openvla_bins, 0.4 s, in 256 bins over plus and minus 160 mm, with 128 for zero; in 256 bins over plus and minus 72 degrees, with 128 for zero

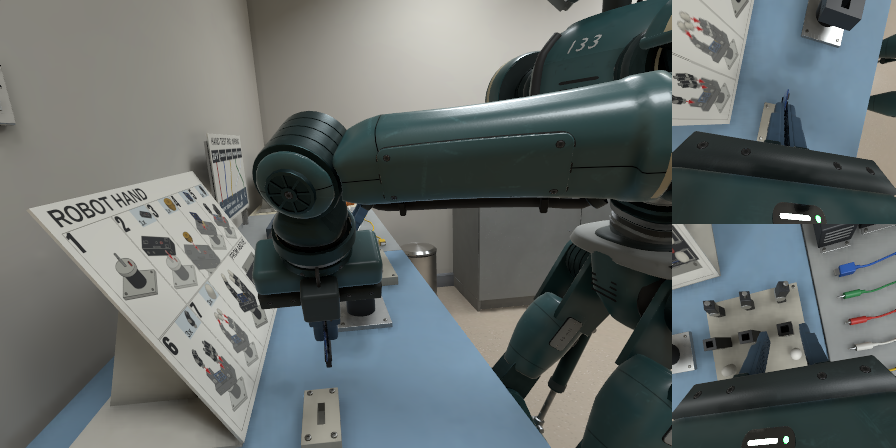R 41 5 895, -46 87 17, -4 -21 98, 42. L -11 113 402, 5 75 66, 100 -9 3, 3. Base. Camera 301, -8 -97 -22

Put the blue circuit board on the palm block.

128 128 128 128 128 128 97 144 79 177 128 128 128 0 128 128 128
